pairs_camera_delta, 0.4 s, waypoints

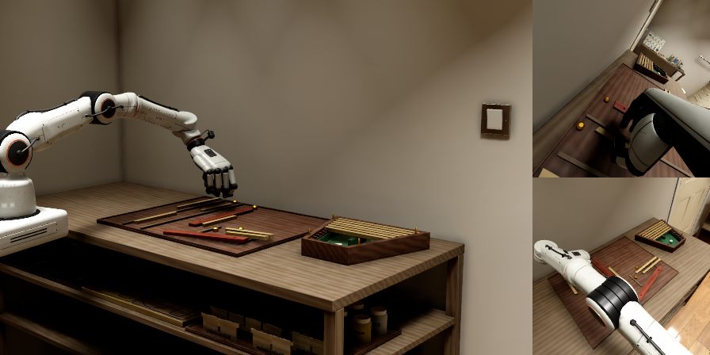R -160 73 2680, 6 97 23, 74 11 -66, 5, tips 24 48 155, 25 86 157, 8 62 105, -14 57 94, -30 56 84. Base. Camera 1414, 0 -98 -18

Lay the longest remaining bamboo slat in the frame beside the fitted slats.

position x=-1 y=+0 z=+0 rotation rx=+0.1 ry=+0.0 rz=+0.1 grip=+1 thumb thumb_x=+0 thumb_y=+0 thumb_z=+0 index index_x=+0 index_y=+0 index_z=+0 middle middle_x=+0 middle_y=+0 middle_z=+0 ring ring_x=+0 ring_y=+0 ring_z=+0 little little_x=+0 little_y=+0 little_z=+0 | base forward=+16 left=+82 turn_left=+0.1
